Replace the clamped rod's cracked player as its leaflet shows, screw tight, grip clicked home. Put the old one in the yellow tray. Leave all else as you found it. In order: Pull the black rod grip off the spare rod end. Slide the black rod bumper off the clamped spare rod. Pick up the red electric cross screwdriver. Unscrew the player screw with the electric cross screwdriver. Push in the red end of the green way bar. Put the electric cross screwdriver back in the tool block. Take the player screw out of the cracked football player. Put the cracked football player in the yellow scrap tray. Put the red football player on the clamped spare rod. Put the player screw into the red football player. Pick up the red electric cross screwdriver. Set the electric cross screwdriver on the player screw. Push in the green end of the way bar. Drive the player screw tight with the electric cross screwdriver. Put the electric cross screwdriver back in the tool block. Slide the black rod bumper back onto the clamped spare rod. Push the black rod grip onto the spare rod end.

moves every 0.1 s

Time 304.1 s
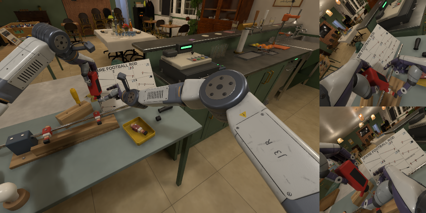C538 R434586388406534505505500600059t515497624i515597626m506543574r490540566l479539560e539541316 L423569389499600500494500400035t514478624i521428626m504427625r488434622l473412610e388556298 E502538

L473505511
L470508513
L472510512501500500500
L479510510
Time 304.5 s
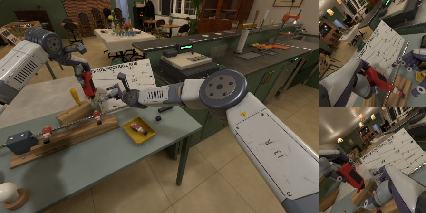C538 R434587388406534505505500600059t515497624i515597626m506543574r490540566l479539560e539541316 L413572394500600501495501400035t514478624i521428626m504427625r488434622l473412610e388558297 E502538

L488508506
L495506502
hold
L500500499501500501500t505462485i500525492m500515495
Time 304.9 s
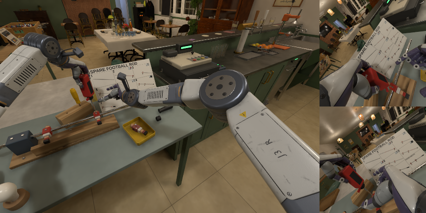C538 R434587388406534505505500600059t515497624i515597626m506543574r490540566l479539560e539541316 L409575395500600502495502400035t514478624i521428626m504427625r488434622l473412610e387559297 E502538

hold
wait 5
L501498499
hold
hold
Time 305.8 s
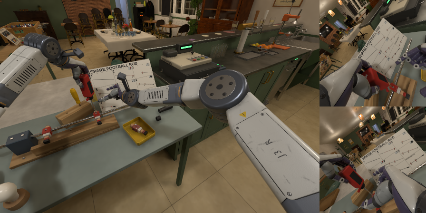C538 R434587388406534505505500600059t515497624i515597626m506543574r490540566l479539560e539541316 L410575395499600502495502400035t514478624i522428626m504427625r488434622l473412610e387559296 E502538

Lt506461485
hold
L500499500
L500502500
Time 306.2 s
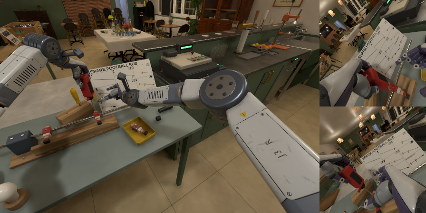C538 R434587388406534505505500600059t515497624i515597626m506543574r490540566l479539560e539541316 L410575395499600502495502400035t515478624i522428626m504427625r488434622l473412610e387559296 E502538

L500504500
L500506500
L499506500
L500507500
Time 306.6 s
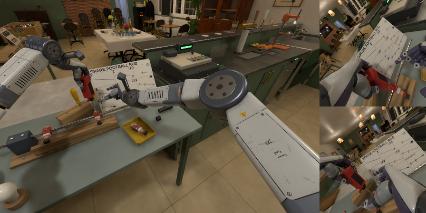C538 R434587388406534505505500600059t515497624i515597626m506543574r490540566l479539560e539541316 L409577395499600503495503400035t515478624i522428626m504427625r488434622l473412610e387560296 E502538

L500508499
L500509500
hold
hold
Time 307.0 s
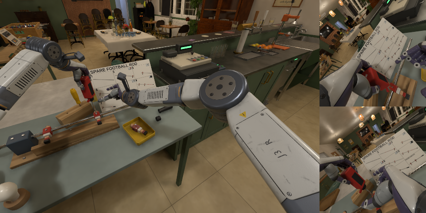C538 R434586388406534505505500600059t515497624i515597626m506543574r490540566l479539560e539541317 L409577396499600503495503400035t515478624i522428626m504427625r488434622l473412610e386560297 E502538

hold
hold
hold
hold
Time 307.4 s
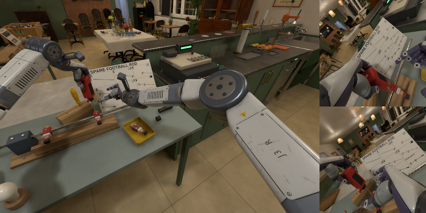C538 R434586388406534505505500600059t515497624i515597626m506543574r490540566l479539560e539541316 L409577396499600503495503400035t516478624i522428626m504428625r488434622l473412610e386560297 E502538

hold
L499509500
hold
hold
